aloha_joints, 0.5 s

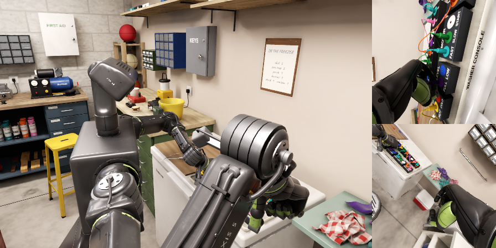R joints 104 94 -54 111 114 -99 -2, 301 -402 368, 0 0 -100, 87 49 0, 12, tips 18 28 107, 17 66 108, 6 44 74, -10 40 66, -21 39 60. L joints 78 42 -100 125 25 -97 60, 454 198 62, 16 55 -82, -97 26 -1, 1, tips 16 -35 106, 18 -57 109, 7 -45 63, -10 -43 56, -22 -42 51. Torso joints 430. Base. Camera 70 -700 686, 25 91 -34, 96 -26 0
[1.361, 0.735, -1.745, 2.185, 0.435, -1.686, 1.045, 0.01, 0.016, -0.035, 0.106, 0.018, -0.057, 0.109, 0.007, -0.045, 0.063, -0.010, -0.043, 0.056, -0.022, -0.042, 0.051, 1.807, 1.640, -0.937, 1.940, 1.992, -1.727, -0.038, 0.12, 0.018, 0.028, 0.107, 0.017, 0.066, 0.108, 0.006, 0.044, 0.074, -0.010, 0.040, 0.066, -0.021, 0.039, 0.060, 0.430, 0.000, 0.000, 0.000]

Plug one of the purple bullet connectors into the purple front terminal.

[1.363, 0.751, -1.725, 2.184, 0.466, -1.660, 1.037, 0.00, 0.019, -0.042, 0.103, 0.020, -0.050, 0.104, 0.007, -0.044, 0.067, -0.010, -0.042, 0.058, -0.021, -0.040, 0.053, 1.807, 1.639, -0.937, 1.940, 1.992, -1.728, -0.038, 0.12, 0.017, 0.028, 0.107, 0.018, 0.066, 0.108, 0.006, 0.043, 0.074, -0.010, 0.040, 0.065, -0.021, 0.039, 0.060, 0.430, 0.000, 0.000, 0.000]
